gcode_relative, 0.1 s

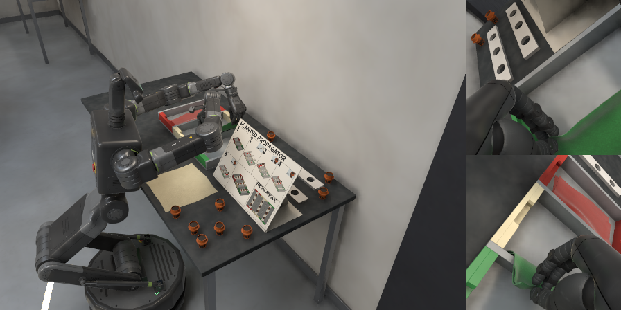R 471 159 109, 8 -17 -98, -19 97 -18, 0, tips 17 42 124, 23 58 124, 7 52 126, -10 43 56, -22 42 51. L 636 193 109, -3 11 -99, -20 97 11, 0, tips 15 -35 125, 24 -48 125, 7 -48 126, -10 -43 56, -22 -42 51. Base. Camera 0 -1419 1157, 29 75 -59, 93 -36 1

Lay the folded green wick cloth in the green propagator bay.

T1 G91 G1 X1.5 Y-4.0 Z-3.1 A-0.7 B-0.6 C0.0 S0.0
T2 G91 G1 X0.9 Y-4.6 Z-3.8
